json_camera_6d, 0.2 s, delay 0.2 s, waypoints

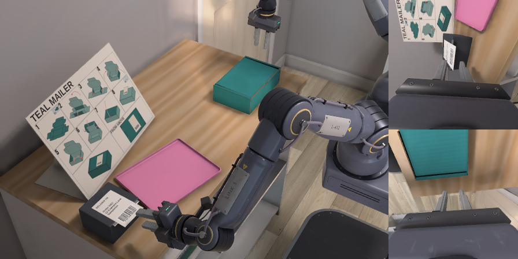R 254 -325 1794, -2 75 66, -83 -38 40, 28. L -126 226 1196, -77 -5 64, 32 84 45, 30. Base. Camera 1040, 0 -76 -65
{"right": {"position": [0.254, -0.325, 1.794], "rotation": [-0.555, 0.543, -0.630, -0.831, -0.383, 0.403], "gripper": 0.028}, "left": {"position": [-0.126, 0.226, 1.196], "rotation": [0.555, -0.547, 0.627, 0.320, 0.835, 0.447], "gripper": 0.030}, "base": [0.000, 0.000, 0.000]}

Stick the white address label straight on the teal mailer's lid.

{"right": {"position": [0.254, -0.325, 1.794], "rotation": [-0.555, 0.542, -0.631, -0.831, -0.383, 0.403], "gripper": 0.028}, "left": {"position": [-0.141, 0.221, 1.205], "rotation": [0.554, -0.548, 0.627, 0.319, 0.835, 0.447], "gripper": 0.030}, "base": [0.000, 0.000, 0.000]}
